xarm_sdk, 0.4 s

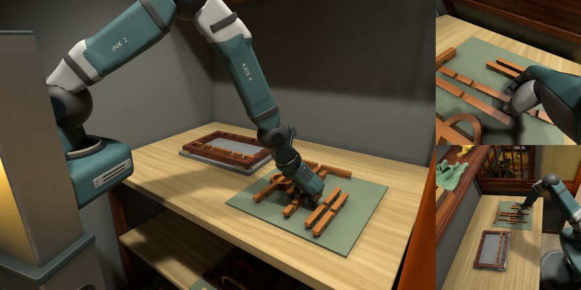R 376 -478 26, 51 14 -85, -27 -91 -31, 10, tips 15 29 124, 16 64 125, 6 43 74. Base. Camera -347 -526 452, 86 37 -36, 38 -92 -3
arm.set_servo_cartesian([376.2, -477.6, 26.2, -159.7, -25.5, -25.3])
arm.set_gripper_position(87)
arm.move_thumb(15.5, 28.6, 124.2)
arm.move_index(15.9, 63.6, 124.7)
arm.move_middle(6.2, 43.2, 73.9)
base.move(0.0, 0.0, 0.0)

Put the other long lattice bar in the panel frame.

arm.set_servo_cartesian([375.6, -476.2, 21.6, -159.5, -25.3, -25.4])
arm.set_gripper_position(0)
arm.move_thumb(16.0, 39.1, 121.2)
arm.move_index(16.6, 55.4, 122.6)
arm.move_middle(6.2, 43.2, 71.9)
base.move(0.1, 0.0, 0.0)
